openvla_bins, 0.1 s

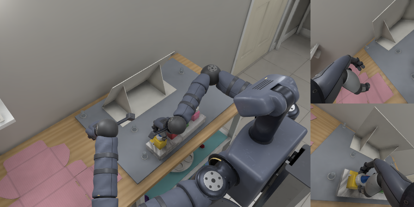R 21 150 1214, -1 67 74, -46 -67 59, 32, tips 8 23 123, 25 65 124, 7 73 126, -10 43 56, -22 42 51. L -207 145 1046, -1 67 74, 59 60 -53, 48, tips 15 -15 125, 24 -78 126, 6 -78 125, -10 -41 66, -21 -39 59. Base. Camera 1985, 1 -67 -74

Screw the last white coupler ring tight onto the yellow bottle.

128 128 128 128 132 132 0 128 128 128 128 128 128 128 128 128 128 128 128 128 128 128 128 128 128 128 128 128 126 128 128 128 128 128 128 128 128 128 128 128 128 128 128 128 128 128 128
